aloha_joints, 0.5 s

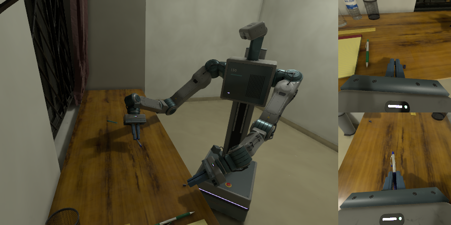R joints 38 32 75 61 -85 123, 737 -412 812, 50 49 -71, 78 -61 13, 9. L joints 55 -13 43 36 -58 122, 872 -53 801, 50 -68 -54, -82 -56 -6, 3. Torso joints 594. Camera 1425 105 1338, -82 -40 -40, -47 88 6
[0.964, -0.222, 0.745, 0.629, -1.019, 2.131, 0.03, 0.658, 0.551, 1.310, 1.071, -1.482, 2.140, 0.08, 0.594]

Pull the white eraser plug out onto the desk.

[0.955, -0.222, 0.643, 0.660, -0.841, 2.187, 0.17, 0.510, 0.778, 1.326, 1.165, -1.356, 2.410, 0.00, 0.594]
